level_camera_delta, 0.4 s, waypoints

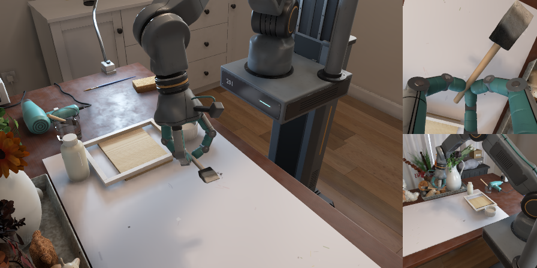R -24 463 555, 18 96 -21, -90 7 -43, 4, tips 0 -15 132, 9 5 131, -4 4 132. Camera 676, 0 58 81, 100 0 0

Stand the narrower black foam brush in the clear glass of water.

R433445555493572470496t500506497i495497497m505494496
